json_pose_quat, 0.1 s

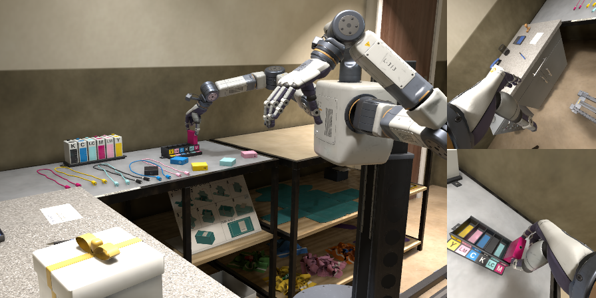R 523 -599 105, 5 2 -100, 47 -88 0, 32, tips 15 14 125, 15 78 125, 6 45 63, -10 43 55, -22 42 51. L 421 460 315, 0 0 -100, -100 0 0, 96, tips 15 12 123, 21 -106 124, 4 -106 125, -13 -107 122, -28 -104 102. Base. Camera 753 1340 458, -19 -96 -22, -98 19 0
{"right": {"position": [0.523, -0.599, 0.105], "rotation": [0.004, -0.970, -0.242, -0.025], "gripper": 0.032, "thumb": [0.015, 0.014, 0.125], "index": [0.015, 0.078, 0.125], "middle": [0.006, 0.045, 0.063], "ring": [-0.010, 0.043, 0.055], "little": [-0.022, 0.042, 0.051]}, "left": {"position": [0.421, 0.460, 0.315], "rotation": [0.000, 0.707, -0.707, 0.000], "gripper": 0.096, "thumb": [0.015, 0.012, 0.123], "index": [0.021, -0.106, 0.124], "middle": [0.004, -0.106, 0.125], "ring": [-0.013, -0.107, 0.122], "little": [-0.028, -0.104, 0.102]}, "base": [0.000, 0.000, 0.000]}

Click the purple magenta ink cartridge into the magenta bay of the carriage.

{"right": {"position": [0.523, -0.599, 0.095], "rotation": [0.003, -0.970, -0.242, -0.025], "gripper": 0.017, "thumb": [0.015, 0.027, 0.123], "index": [0.016, 0.065, 0.124], "ring": [-0.011, 0.043, 0.055], "little": [-0.022, 0.042, 0.050]}}
